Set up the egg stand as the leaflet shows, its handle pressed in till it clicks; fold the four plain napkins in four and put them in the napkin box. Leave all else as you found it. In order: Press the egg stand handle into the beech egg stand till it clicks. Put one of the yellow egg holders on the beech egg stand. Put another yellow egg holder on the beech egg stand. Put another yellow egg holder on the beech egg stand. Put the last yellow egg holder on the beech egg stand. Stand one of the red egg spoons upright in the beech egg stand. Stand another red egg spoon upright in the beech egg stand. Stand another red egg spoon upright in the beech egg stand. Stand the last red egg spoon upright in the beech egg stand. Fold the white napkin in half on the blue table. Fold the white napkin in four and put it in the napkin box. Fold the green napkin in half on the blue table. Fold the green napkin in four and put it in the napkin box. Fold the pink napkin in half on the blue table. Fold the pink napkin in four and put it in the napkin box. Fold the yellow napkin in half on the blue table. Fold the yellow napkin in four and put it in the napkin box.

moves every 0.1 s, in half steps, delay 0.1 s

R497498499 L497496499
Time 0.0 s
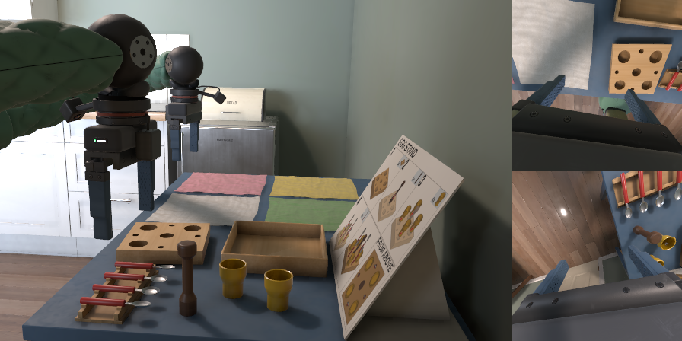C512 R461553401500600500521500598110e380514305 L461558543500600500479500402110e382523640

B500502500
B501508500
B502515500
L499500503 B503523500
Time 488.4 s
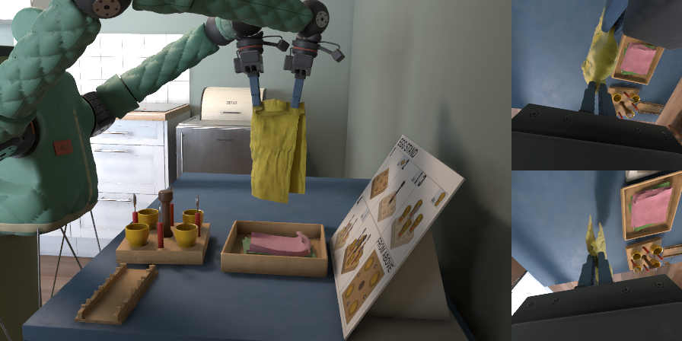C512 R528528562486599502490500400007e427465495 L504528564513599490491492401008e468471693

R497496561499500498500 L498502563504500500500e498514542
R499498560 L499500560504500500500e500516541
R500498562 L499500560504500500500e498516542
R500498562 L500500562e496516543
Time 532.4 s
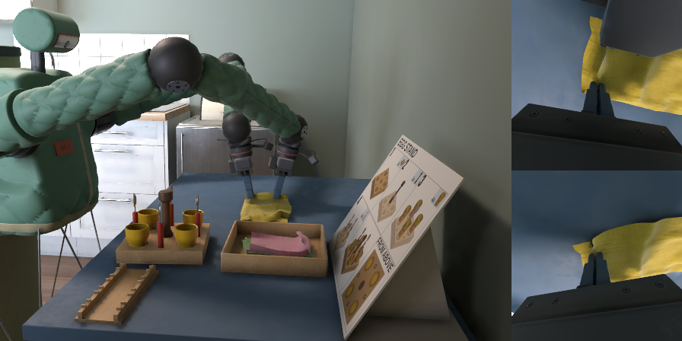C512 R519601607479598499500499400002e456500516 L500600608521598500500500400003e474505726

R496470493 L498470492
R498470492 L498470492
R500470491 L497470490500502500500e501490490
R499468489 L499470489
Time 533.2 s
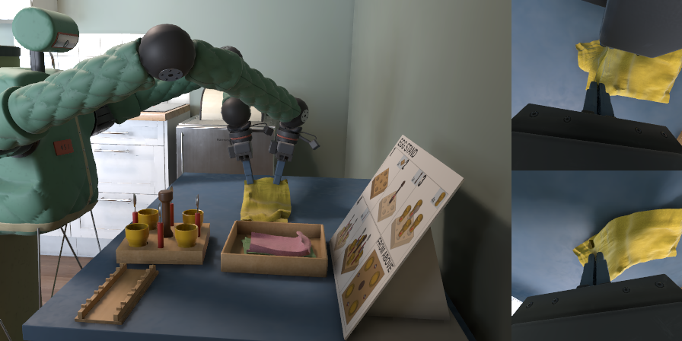C512 R519589604479598500499500400002e453495512 L500589604521598500499500400003e473499724

R500484491 L498482492
R499488494 L499488494
hold
hold
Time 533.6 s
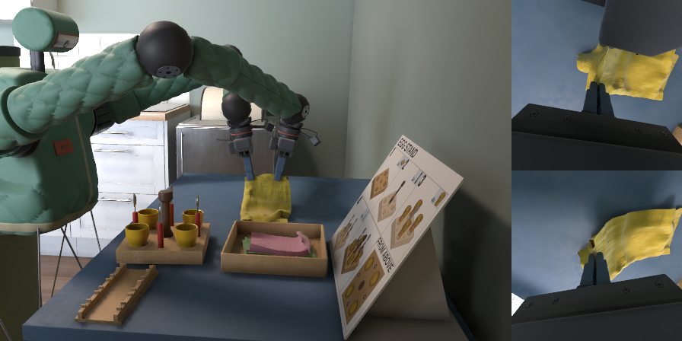C512 R520587602479598500499499400002e452494511 L500587603521598500499500400003e473498723

hold
hold
R495500498 L495498498
R494502497 L493502499
R489508497 L489508497
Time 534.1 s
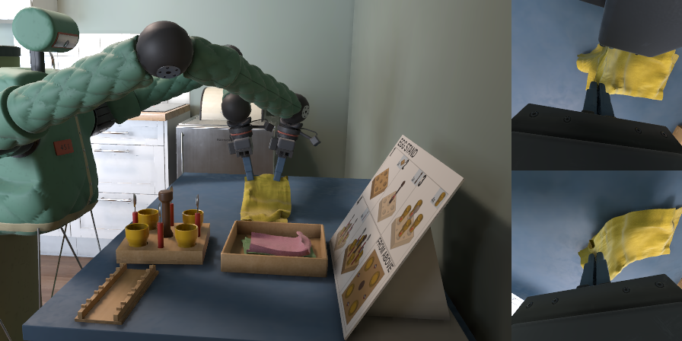C512 R519587602479598500499499400002e452494511 L500588603521598500499500400003e473498723

R486512499 L486514496500498500500
R483518498500498500500 L484516495e508508486
R481520499 L480518497502496499500
R481518499502498499500 L480518497
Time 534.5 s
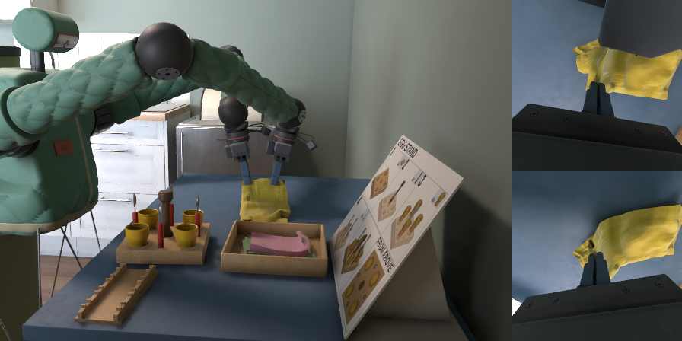C512 R516591602479598499500499400002e452495509 L497591602521598500501500400003e473499721

R479518500502496499500 L480518497500498500500
R479518500e507512505 L478520498500496500500
R479518500500496500500e508512507 L478518498500496500500
R478516501 L477518499500496500500
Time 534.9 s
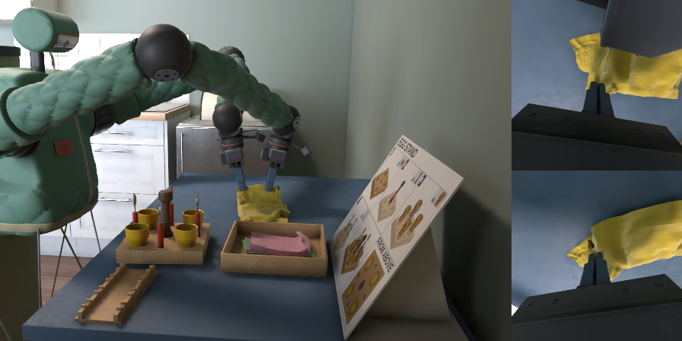C512 R512596602479598499503500400002e452495509 L493596602521598501503500400003e475500720

R478518501500496500500 L477518499
R478518501 L477518499500498500500
R478516501500498500500 L478516498500498500500
R480516502 L479516500500498500500
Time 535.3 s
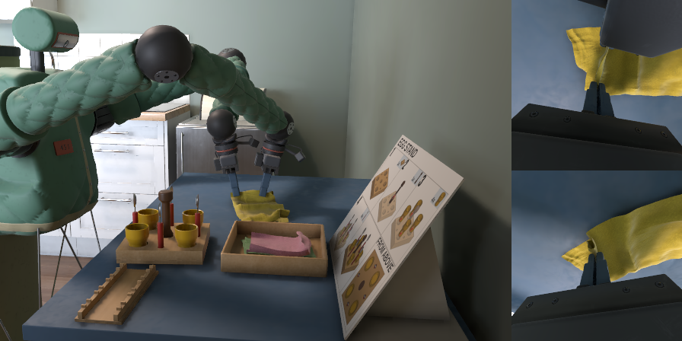C512 R508600603479598499505500400002e452496508 L489600602521598501505500400003e476502719

R482514501 L482512501
R487508501 L487508501
R491502500 L490504499
R495500498
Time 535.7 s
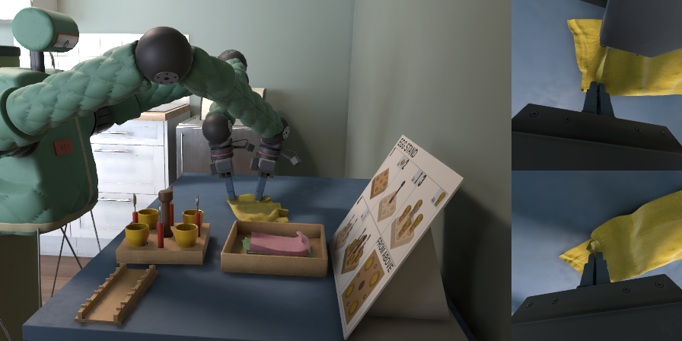C512 R505603603479598499505500400002e452497508 L486603602521598501505500400003e477503719

hold
hold
hold
R498498501499498498500 L497498499500498500500
R498498501499496498500 L497498499500496500500
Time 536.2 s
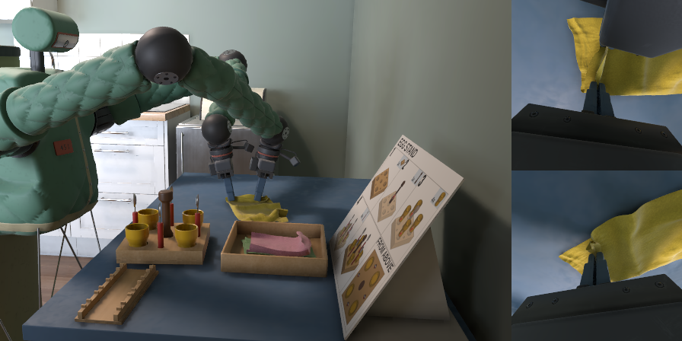C512 R505603603479598498505500400002e452497508 L486603602521598501506500400003e477503719

R498498501501492497500 L498496496502494499500
R499500498502490499500 L499496494501490497500e506498485
R499500498499488498500 L500496491501486497500
R498500501499484498500 L499496494501486497500
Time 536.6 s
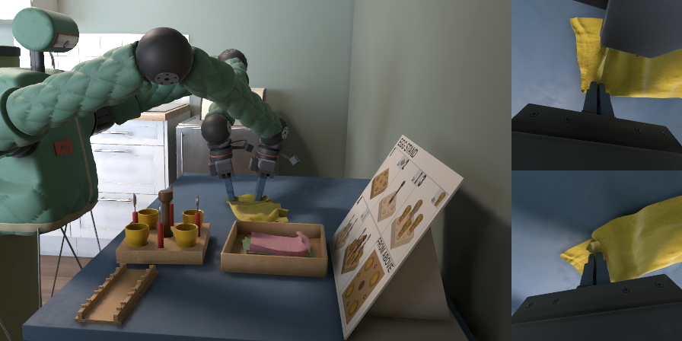C512 R505603603480598497512500401002e453497508 L486603602522598503513501401003e477502716

R499498503499484498500 L499496494499486498500
R498500501499484498500 L499496494499484498500
R498500501499486498500 L499496494501486497500
R498500501501488497500 L499498494501488497500
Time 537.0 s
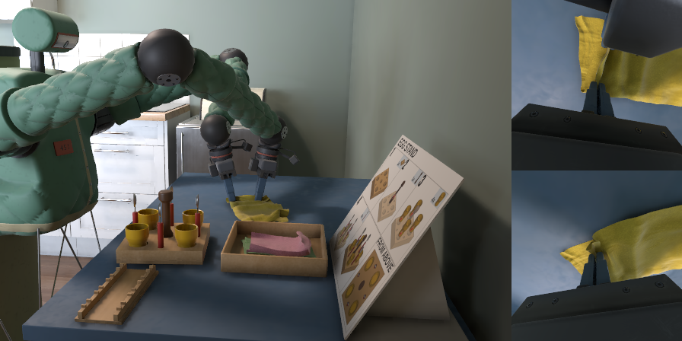C512 R505604604482598494524499403002e453498509 L487602600523597506524500403003e478501714

R498498501501492497500 L500498496501492497500
R498498501500494500500 L498496496500496500500
L496496497500498500500
hold
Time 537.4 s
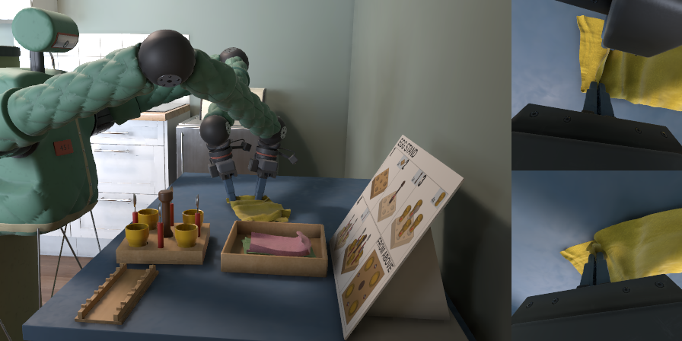C512 R505604604482598493528499404002e453498510 L487602600523597507528500404003e478501712

hold
hold
R498498501499500498512
R497498506499500498522
R496496509
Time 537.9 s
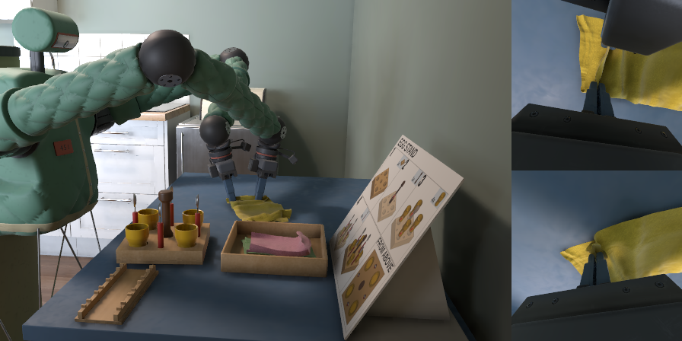C512 R505604605483598493528498404012e454498511 L487603600523597507528500404003e478501712

R494496510502500499521
R494496510
R496498509500500500509 L499496498500500500495
R496498509
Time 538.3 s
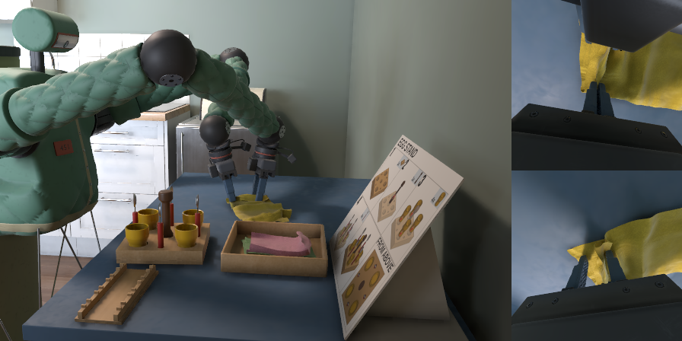C512 R505604607483598493528498404042e454498512 L487602600523597507528500404003e478501712

R495498507
R495496507
R496496505
hold
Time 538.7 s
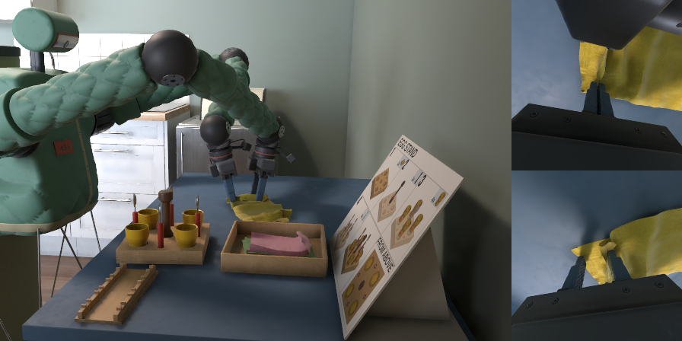C512 R504604609483598493528498404042e454498513 L487602600523597507528500404002e478501712

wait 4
R497498499
R497500499
R497504499
R496504497
R496506497
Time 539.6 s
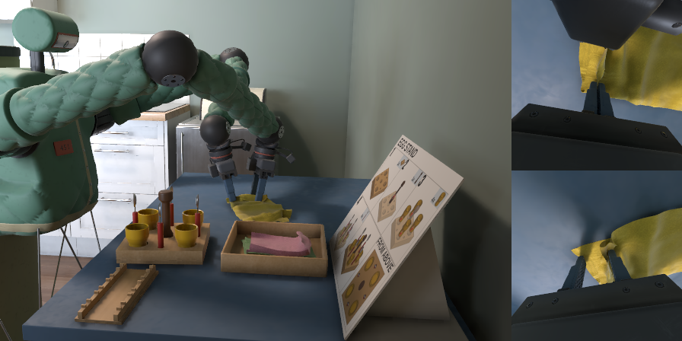C512 R504604609483598493528498404042e455498513 L487602600523597507528500404002e478501712

hold
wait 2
R496506497500500500490
R497504495500500500490
R499504494500500500490
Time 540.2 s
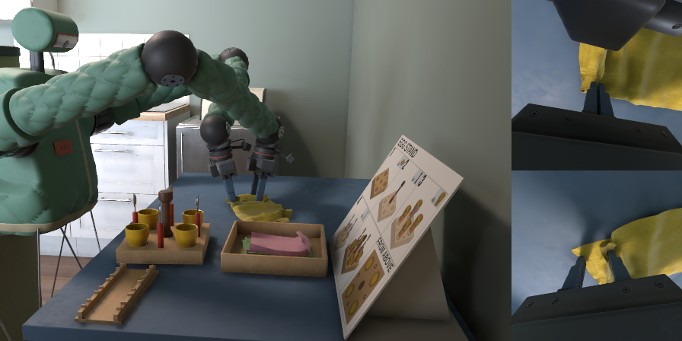C512 R504604609483598493528498404033e454498513 L487602600523597507528500404002e478501712

R500504491500500500496
R500504491500500500490
R499502489500500500490
R499502489500500500490
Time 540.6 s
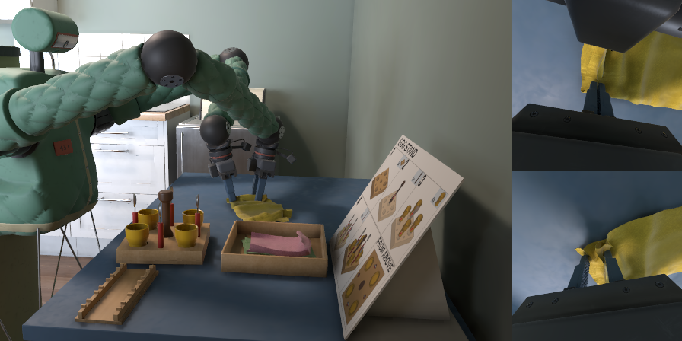C512 R505604608483598493528498404022e454498512 L487602600523597507528500404002e478501712

R500504491501500502494
R500504491501500502491
R499502489
R499504489500500500495
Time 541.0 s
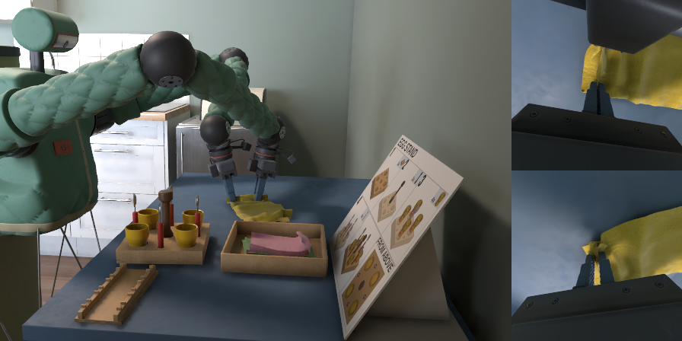C512 R505604606483598494528499404010e454499510 L487602600523597507528500404002e478501712

R500504491500500500495
R500502491
hold
hold
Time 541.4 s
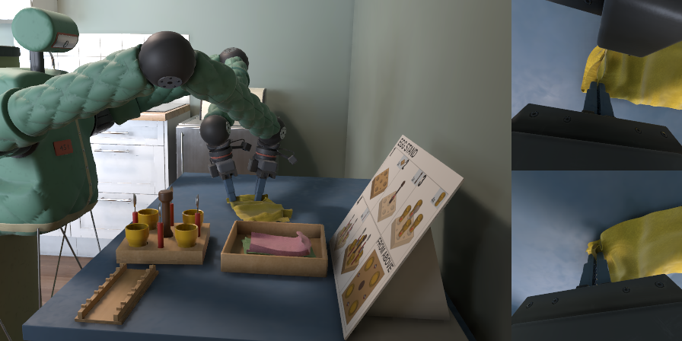C512 R505604605482598494528499404003e454499510 L487602600523597507528500404002e478501712

hold
R498500496498502501500 L497496499
R498494496 L497492499
R497486495499502503500 L498486496500502500500
R499476494500504504500 L498480496499504503500e498496501
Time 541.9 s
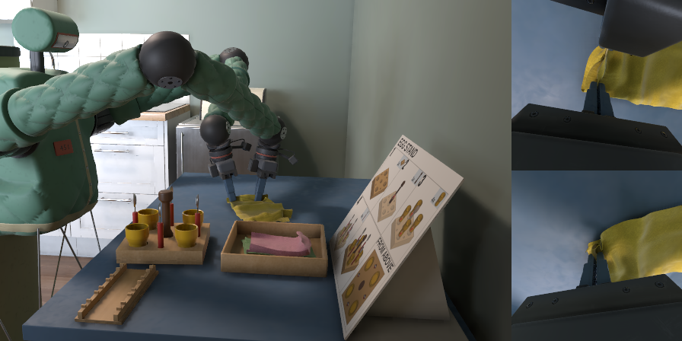C512 R505604605481598493527499404003e454499509 L487602600523597507527500404002e478501713

R498470492500506504500 L498476496499504503500
R498466492499506503500 L500472496501504502500
R500466491500506500500 L501472493500504500500
R503468489500506500500 L502472492500506500500
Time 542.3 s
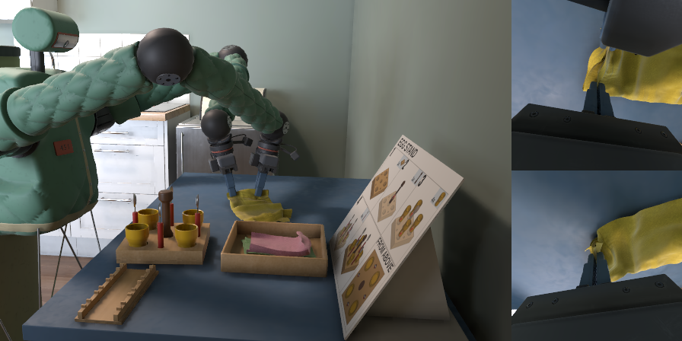C512 R505598603479597494524499403003e452496508 L487597599522597506524500403002e477498713

R504468486 L504472491
R503468485500504500500 L503470489500504500500
R503468485500504500500 L502468487500504500500
R503468485500504500500 L503468485500504500500
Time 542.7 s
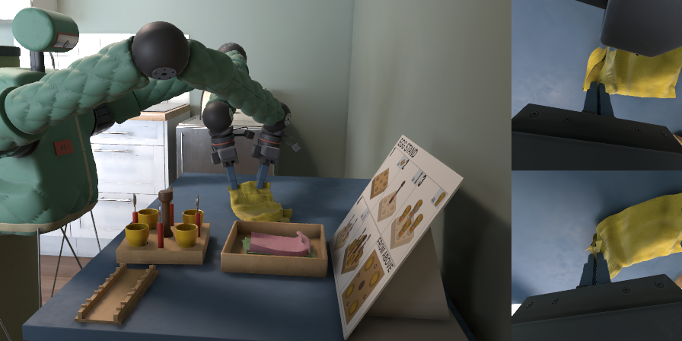C512 R506591601478597495520499402003e450493505 L488591597522597505521500402002e476496713

R503472485500504500500 L503470485500504500500e500492488
R503476485 L504474486
R502482487500502500500 L501480490
R502488492 L501488493500502500500
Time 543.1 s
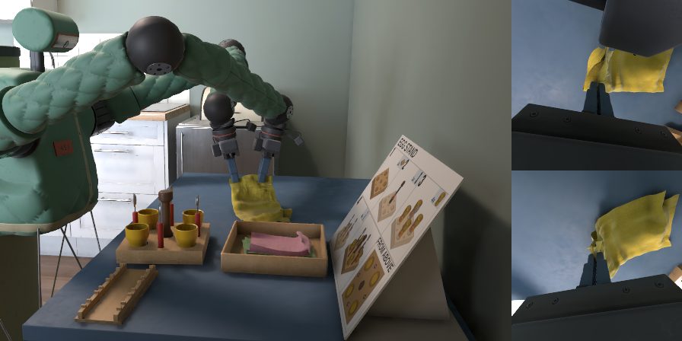C512 R508586598478597495518499402003e448492503 L489586595522597504519500402002e475493712

L500492496
hold
hold
R498494496 L498494496
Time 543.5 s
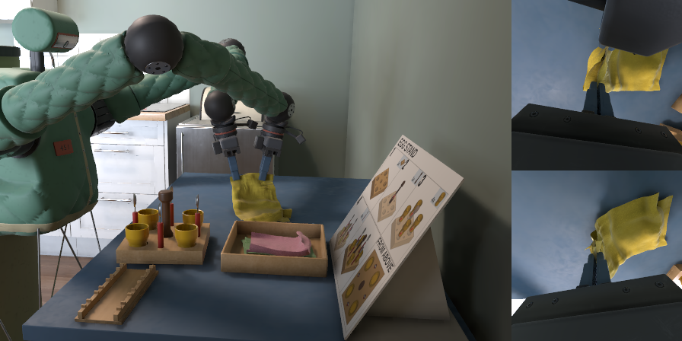C512 R508586597478597495518499402003e448492503 L490585594522598504518500402002e475493712

R499488494500502500500 L499490494
R502480487 L500482488502502499500
R504472482500504500500e498498496 L503474485
R505466479502504499500e494494494 L506468481499504498500
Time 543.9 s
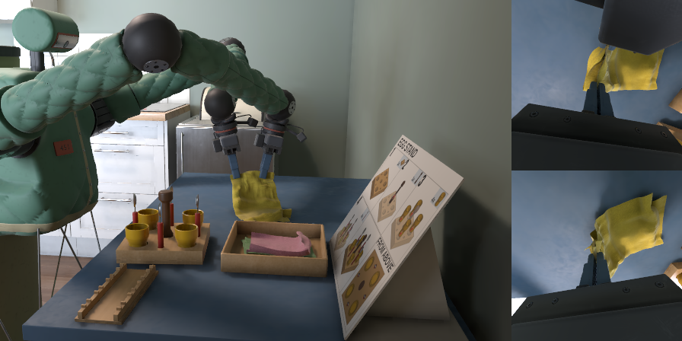C512 R509582595478597496516499401003e447490502 L490582592522597504517501401002e475492710

R505464477502504499500 L507464480499504498500
R507464476500504500500 L506464478500504500500
R509462475500506500500 L505464477500506500500
R506464474 L506466478e503492480
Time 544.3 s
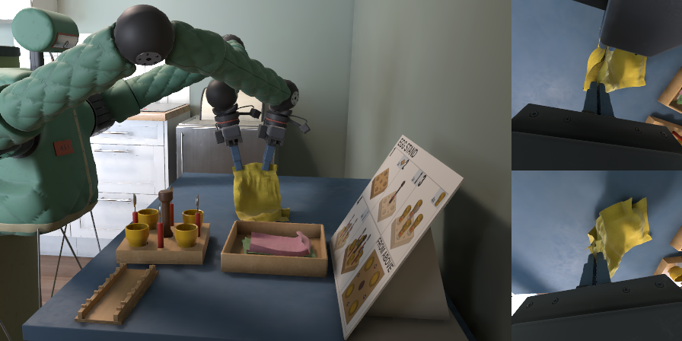C512 R511575590478597497512500401003e444487499 L492575588523597503513500401002e475489708

R506464474500504500500 L508464477500504500500
R506462474500506500500 L507464476500506500500
R508462473500506500500 L507464476499506498500
R508464473500504500500 L507464476499506498500
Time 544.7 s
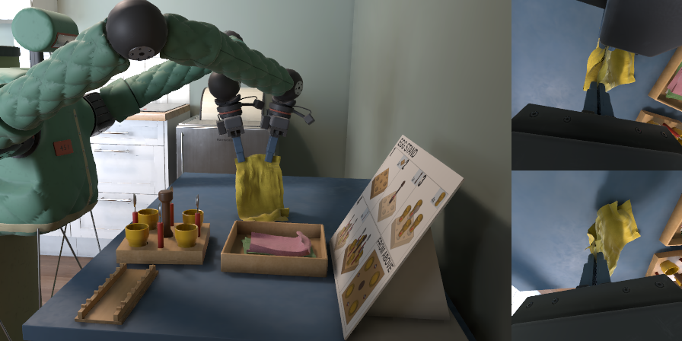C512 R513567585478597498509500400003e441484495 L494567583523597502509500400002e474486705

R508464473500504500500 L505464477500506500500
R508464473500506500500 L507464476502506499500
R507464471500506500500 L508464477502504499500e504492475
R507466471500506500500 L507466476500506500500e503492473
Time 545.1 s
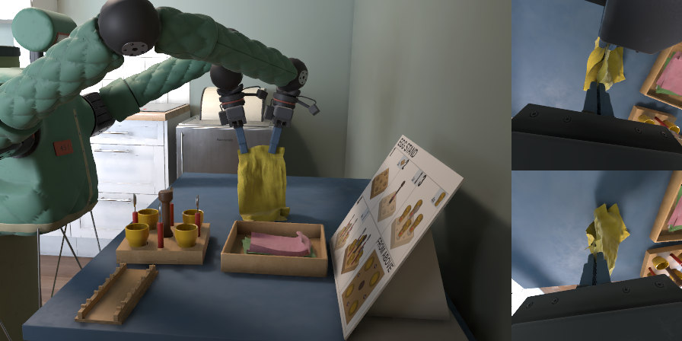C512 R515560579478597499505500400003e438482492 L496560578523597502505500400002e474483701

R508466473500506500500 L507466476500506500500
R508464473500506500500 L509466475500506500500
R507466471500506500500 L509466475500504500500
R508468468500506500500 L508468473500506500500
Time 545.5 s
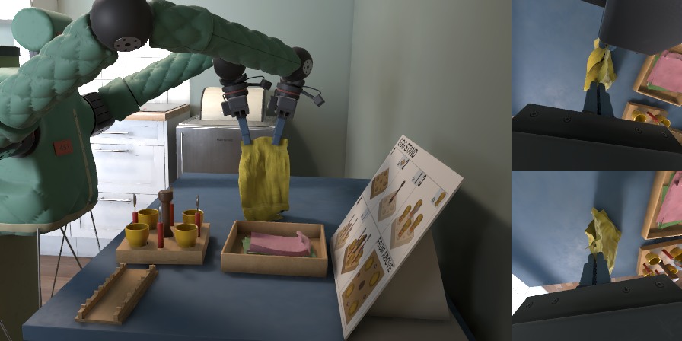C512 R517553573477597500501500400003e435480490 L499553573523597501501500400002e474481697

R508470468500504500500 L506468474499506498500
R508468468500504500500e499500498 L507468471499504498500
R506470469499504498500 L507468471500504500500
R506470469499504498500 L505472472500506500500
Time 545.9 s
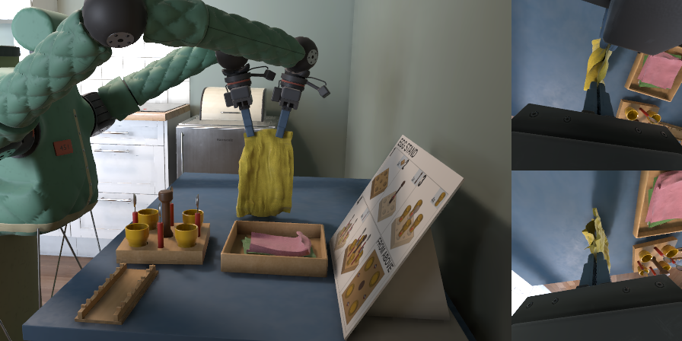C512 R519547565478598501497500400003e432478487 L501547566523597500497500400002e474479691

R507472467500504500500 L507472471
R507472467500504500500 L508474468500504500500e505498463
R506474465500504500500 L507474467500504500500
R506472465500504500500 L507472467499504498500
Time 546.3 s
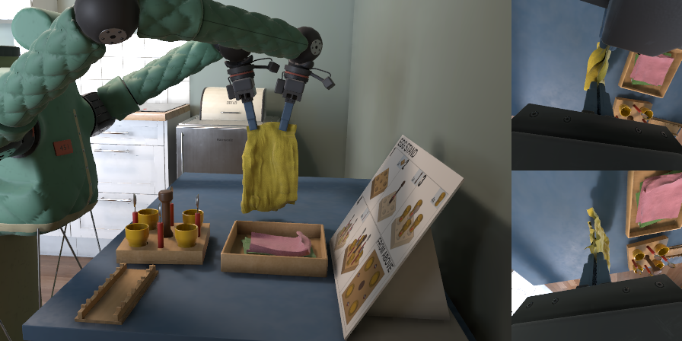C512 R521542559478597501494500400003e430477484 L503542560523597499495500400002e474477685

R507474467500504500500 L505474468499504498500
R506478469500504500500 L504476470500504500500
R503482473 L504480475
R501486481 L504486482
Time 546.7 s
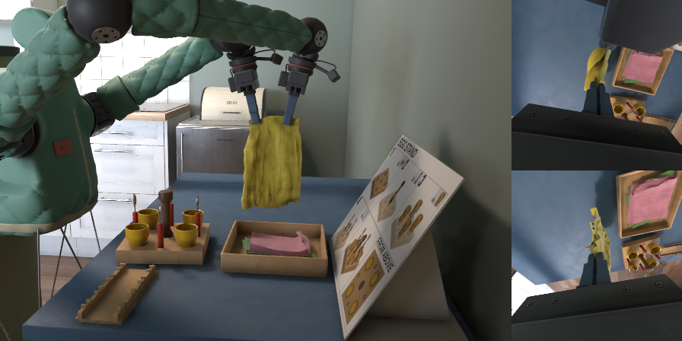C512 R523538552478597502492501400003e428477482 L504538553523597498492500400002e474477679

R500488491498502501500 L501490490499502498500
R499492498
hold
hold
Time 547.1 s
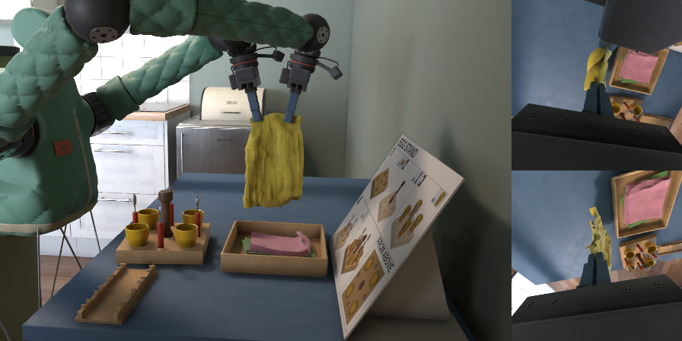C512 R523537550477597502491500400003e428477481 L505537552523597498491500400002e474476678

R498498501
hold
hold
hold
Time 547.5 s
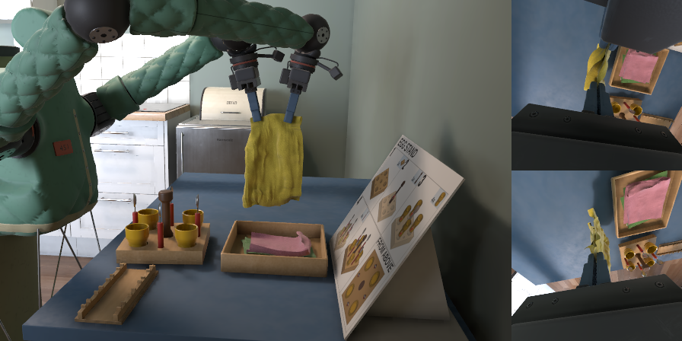C512 R523537550477597502491500400003e428477481 L505537551523597498491500400002e474477678

hold
hold
R497496504 L497498504
R498496505 L498498505
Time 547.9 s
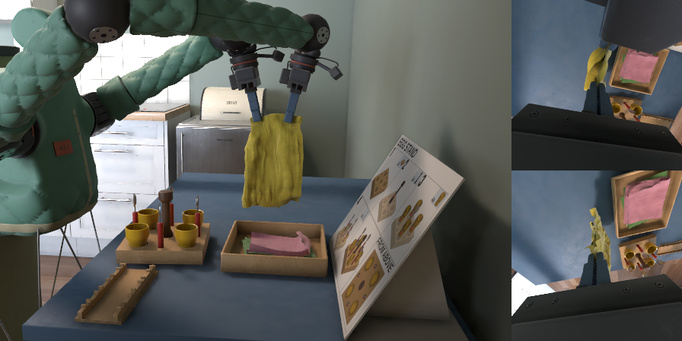C512 R523537550477597502491500400003e428477481 L504537552523597498491500400002e474477678

hold
hold
hold
hold
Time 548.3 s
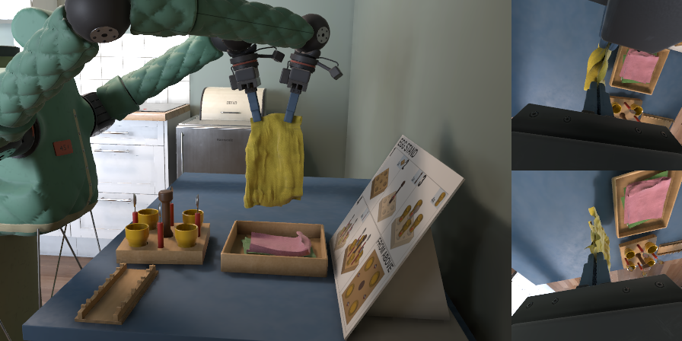C512 R523537550477597502491500400003e428477482 L505537552523597498491500400002e474477678

hold
hold
hold
hold
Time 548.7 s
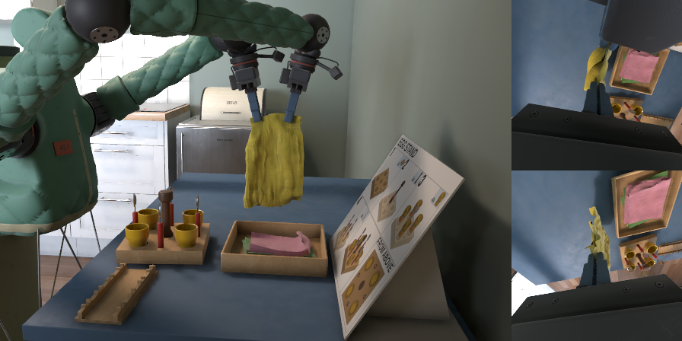C512 R523537550477597502491500400003e428477482 L505537552523597498491500400002e474477678

hold
hold
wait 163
R496502502 L496500502
R496508502 L497506499501500502500
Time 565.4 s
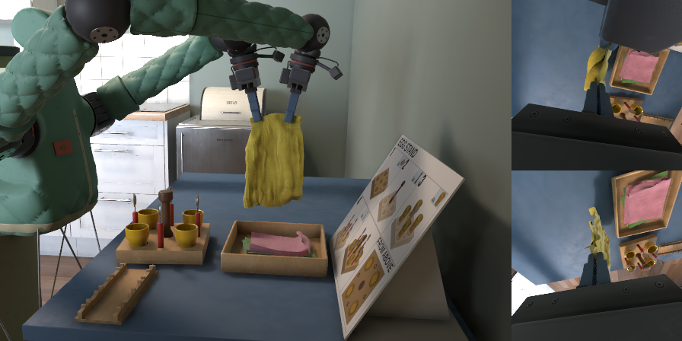C512 R523537550477597502491500400003e428477482 L505537552523597498491500400002e474477678

R497516499e514514504 L497516499
R498524496501502497500e513514502 L497526499
R497532499 L497532499500502500500
R496534500 L496534500e514524492
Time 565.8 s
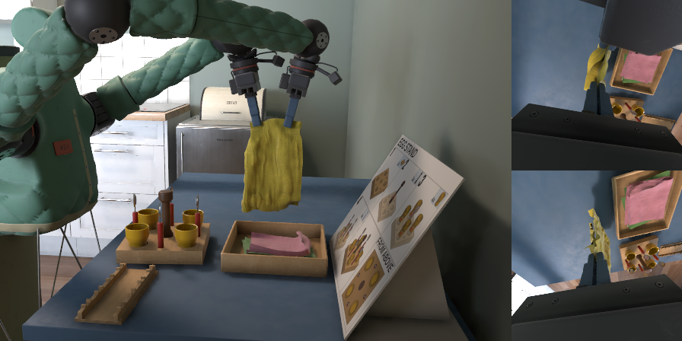C512 R523542550478598502490500400003e428478480 L504542551523597498491500400002e476479677

R496536502 L496534502e513522495
R498534505 L497532506e514524497
R498532513 L498532513e514526504
R498530522 L498532522e513526511
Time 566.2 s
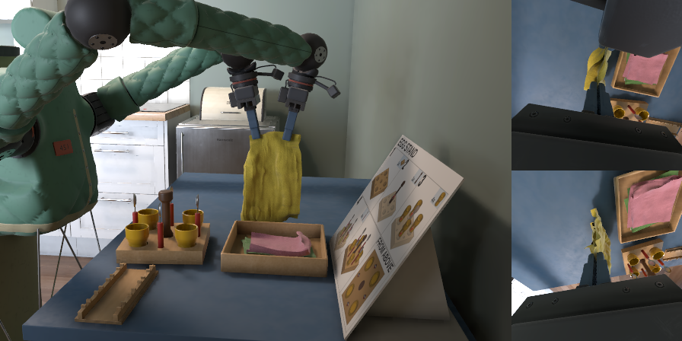C512 R523550550478598502490500400003e429481480 L504549552523597498491501400002e477482678

R499528528 L499530528e512526518
R499528532 L499528532e512526521
R500528534 L499528532e511526524
R499526532 L499526532e510524522
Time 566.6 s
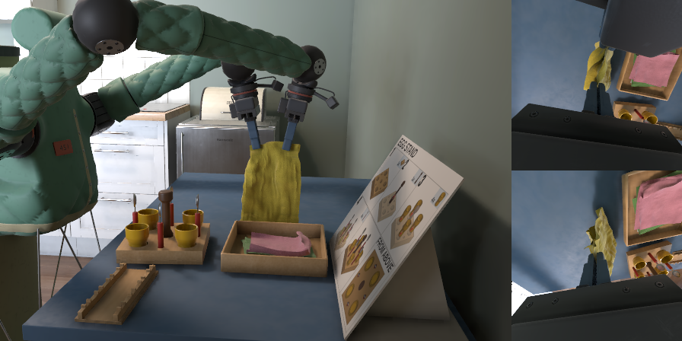C512 R523557556478598502490500400003e433483482 L504557557523597498491500400002e478485684

R500524530 L499524532e509522520
R500524530 L498524530e509524520
R499524532 L501524531e507524521
R499524532 L499524532e507524521
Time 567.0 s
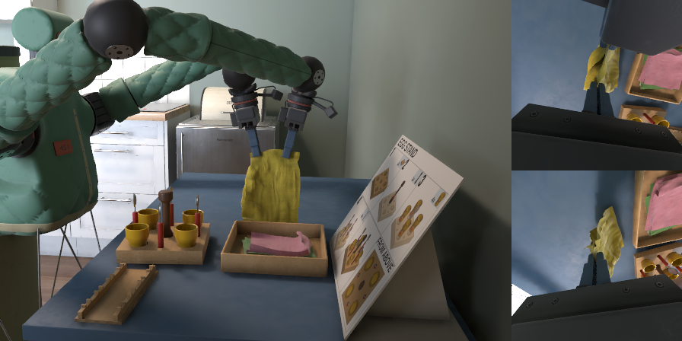C512 R523563562478598502490500400003e436485486 L505562564523597498491500400002e479487690

R501522531 L499522532e508524523
R502520533 L501520531e508524523
R500520534 L499522532e506524524
R499520532 L500522534e504522523
